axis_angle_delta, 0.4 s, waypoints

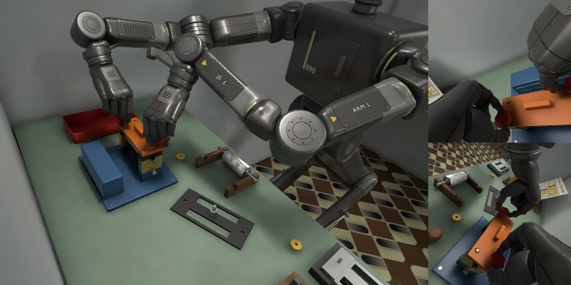R 605 -159 138, 0 0 -100, -28 96 0, 13, tips 17 27 124, 15 67 125, 6 44 66, -10 41 58, -21 40 53. L 546 -41 138, 1 -1 -100, -83 -56 0, 14, tips 13 -26 124, 16 -66 125, 7 -44 66, -10 -40 59, -21 -41 53. Base. Camera 726 467 544, -45 -66 -60, -87 47 14

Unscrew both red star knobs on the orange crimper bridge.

right position: 0.0 0.0 0.2; rotation: 0.01 0.02 1.00 4.0; gripper: 0.0; thumb: -0.2 2.0 -0.6; index: 0.4 -2.2 -0.7; middle: 0.0 0.1 -0.3; ring: 0.0 0.0 -0.2; little: 0.0 0.1 -0.1
left position: 0.1 -0.2 0.1; rotation: 0.01 0.02 1.00 4.0; gripper: 0.0; thumb: 0.8 -2.2 -0.6; index: 0.2 1.9 -0.6; middle: 0.0 -0.1 -0.3; ring: 0.0 -0.1 -0.1; little: 0.0 -0.1 -0.2
base: 0.0 0.1 0.0
